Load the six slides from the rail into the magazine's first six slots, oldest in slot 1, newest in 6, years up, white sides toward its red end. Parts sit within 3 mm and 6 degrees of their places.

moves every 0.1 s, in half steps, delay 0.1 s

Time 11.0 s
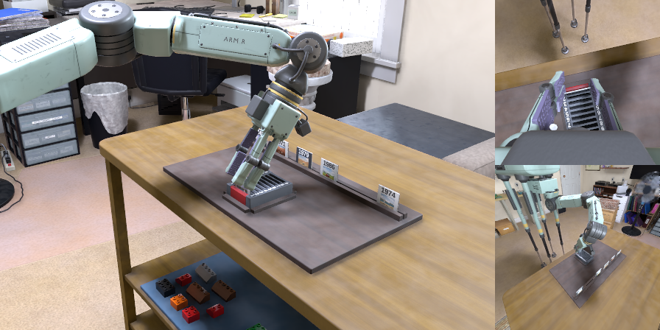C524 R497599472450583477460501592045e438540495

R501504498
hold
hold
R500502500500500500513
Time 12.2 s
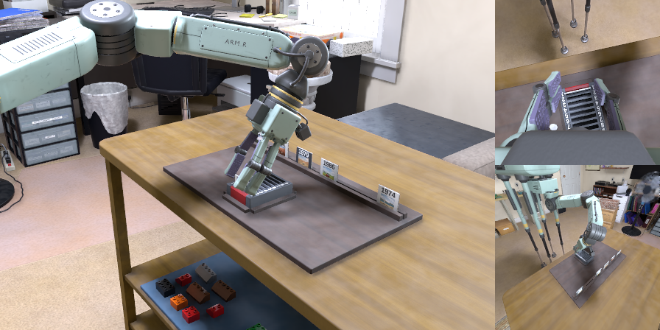C524 R497601472450583477460501592058e438540494

R500496500
R500490500
R500478500
R500470500
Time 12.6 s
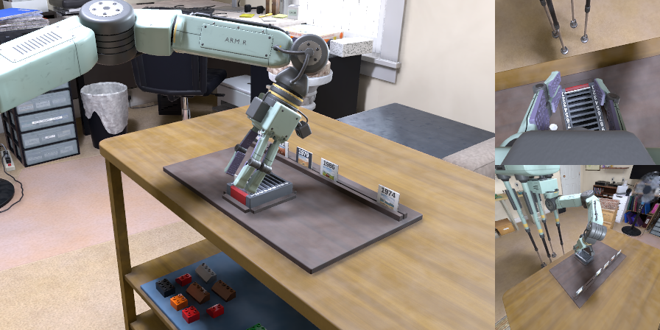C524 R497599472450583477460501592058e438539494

R502464501503498499500
R501462503505494498500e496472496
R504472509510486498500
R508486515518474496500
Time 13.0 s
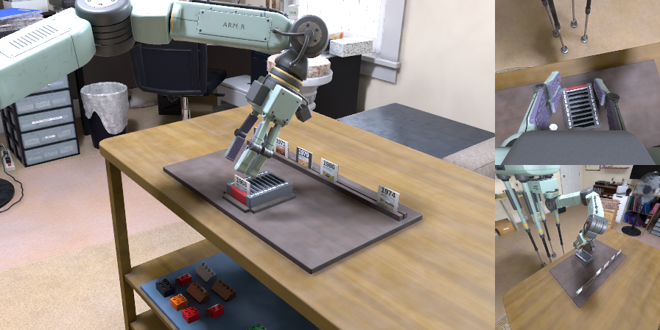C524 R497591472451585478457499590058e437535494

R512496524529458492500
R514500534537442489500e475460505
R519500543540430487500e467454504
R521502547539422484500e463468511
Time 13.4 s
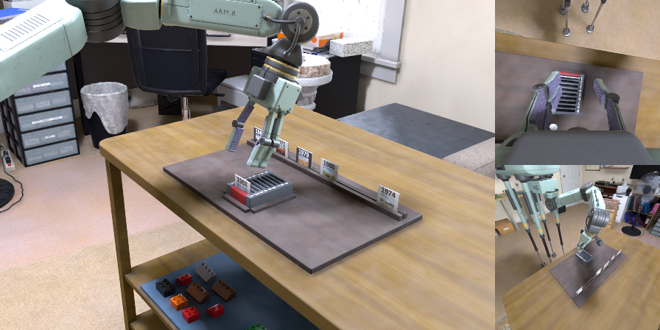C524 R500590478463592483428484567058e433529494

R524502550537418480500e461496525
R525502553533414479500e459516533
R523502552528414476500e459518533
R523502552522414475500e461518529
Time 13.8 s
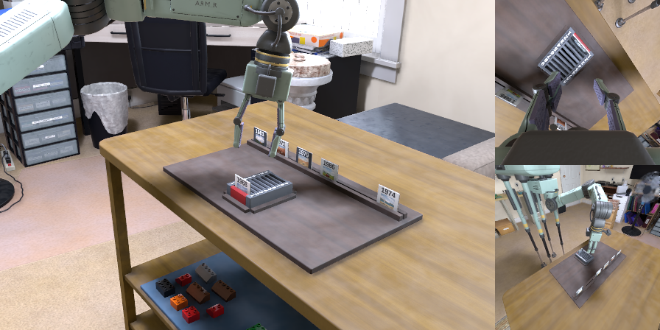C524 R505591490485599493401486507058e425527499

R526500551516412472500e459520529
R526500551513412471500e461516525
R525500553509412469500e459504520
R525502553504412466500e459496515
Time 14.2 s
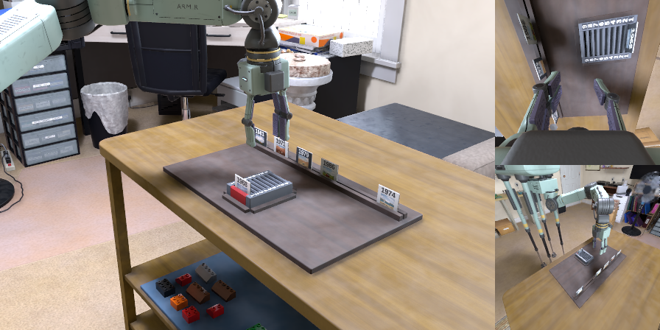C524 R510591501508600503418508444058e416530505

R524500550498416463500e458494512
R523500552493416461500e458496512
R523502552487416460500e460500513
R522504549483420458500e464506513
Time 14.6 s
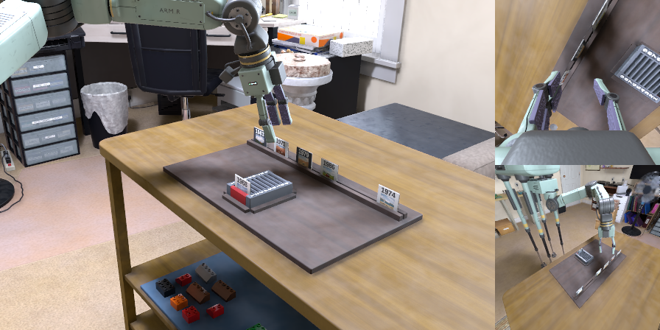C524 R515591513530594513472522406058e407530507

R521508542480426459500e465508512
R518510536480436461500
R513510527484452470500
R508512520487468478500
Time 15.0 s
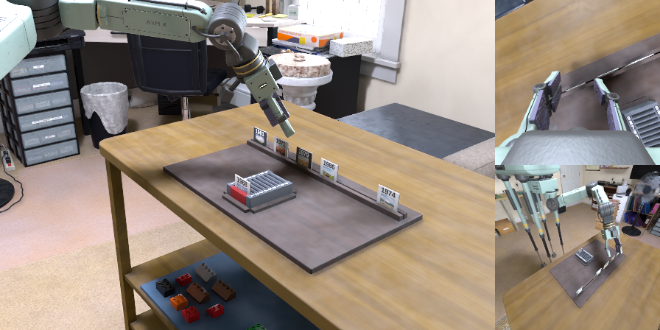C524 R519593521548585521528508404058e401531510

R504510509491482487500
R502504505496490494500
hold
R500500500
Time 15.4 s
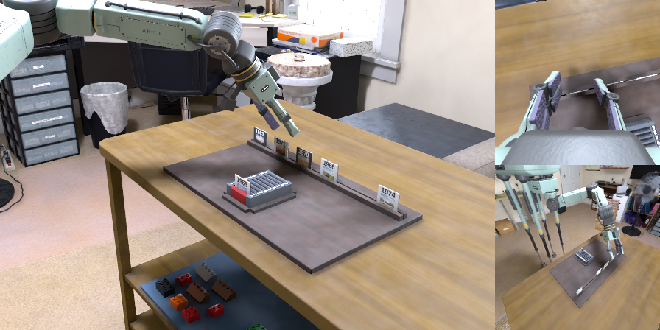C524 R520594524553582523541500409058e398534511

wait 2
R500506500
R500514500
R500522500e502504501
R500526500
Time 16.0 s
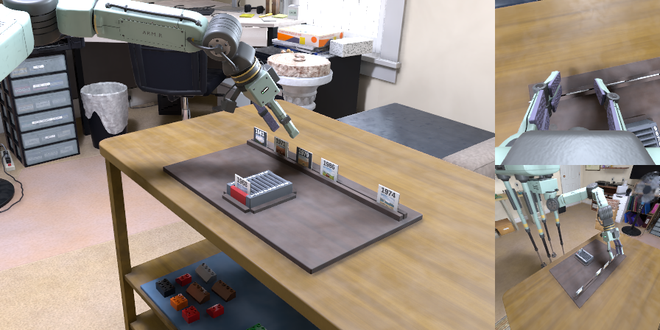C524 R520596523553582523541500409058e398535511

R500524500
R500520500
R500512500
hold
